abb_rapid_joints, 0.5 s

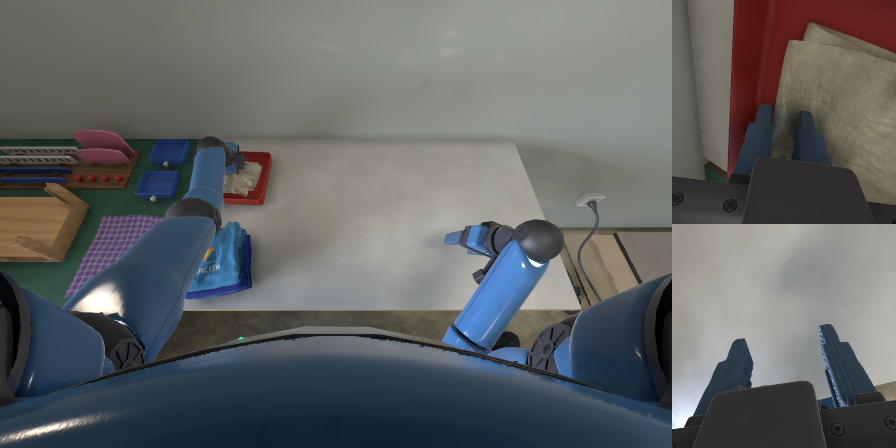R joints 33 -8 134 21 -111 -4, 383 -320 159, 37 17 -91, -26 -92 -28, 60. L joints 14 44 32 10 -46 -111, 755 354 31, 51 0 -86, -86 4 -51, 21. Torso joints 686. Base. Camera 94 0 813, 47 0 -88, 1 -100 0
T_ROB_R: MoveAbsJ [32.8,-8.3,134.4,21.5,-111.3,-3.8], vmax, fine, tool0;
T_ROB_R: g_MoveTo 60.1;
T_ROB_L: MoveAbsJ [13.8,43.9,32.2,9.7,-46.4,-110.9], vmax, fine, tool0;
T_ROB_L: g_MoveTo 21.5;
Set_torso [686.4];
Set_base [0.0,0.0,0.0];

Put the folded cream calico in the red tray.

T_ROB_L: MoveAbsJ [13.8,44.3,31.5,10.1,-45.7,-111.1], vmax, fine, tool0;
T_ROB_L: g_MoveTo 26.5;
Set_base [0.0,0.1,0.0];
